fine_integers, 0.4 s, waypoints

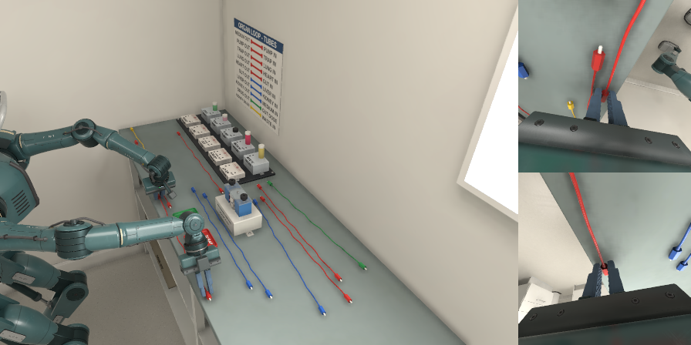R 618 -456 24, 6 -44 -90, 99 11 1, 13. L 555 54 22, -5 43 -90, -99 -15 -1, 13. Base. Camera 470 -1261 973, 29 78 -55, 94 -34 2
61750,-45574,2382,18426,20553,-4214,1258,55488,5443,2192,-21248,18220,4725,1258,0,0,0

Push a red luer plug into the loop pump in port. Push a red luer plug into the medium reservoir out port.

61950,-41612,16505,22382,18250,458,0,55950,5740,12373,-24477,15308,-243,28,-4,0,0
